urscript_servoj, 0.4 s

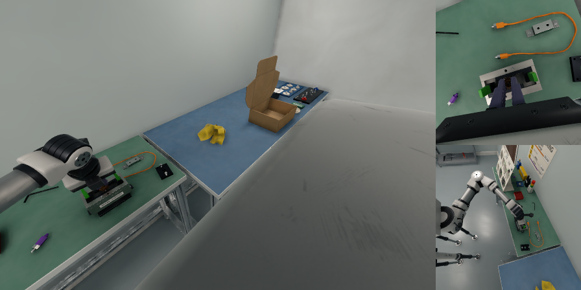R joints -54 103 85 119 97 76 -61, 743 -67 92, 40 -6 -91, -14 -99 0, 13. Torso joints 587. Base. Camera 225 -65 539, 50 -59 -64, -76 -65 0
servoj([-0.9356, 1.7912, 1.4807, 2.0854, 1.6992, 1.3253, -1.0644])
rq_move(226)
set_torso([0.587])
set_base([0.000, 0.000, 0.0000])

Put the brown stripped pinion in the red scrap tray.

servoj([-0.9430, 1.8589, 1.3916, 2.0368, 1.6061, 1.3926, -1.0668])
rq_move(254)
set_base([0.000, 0.000, -0.0001])
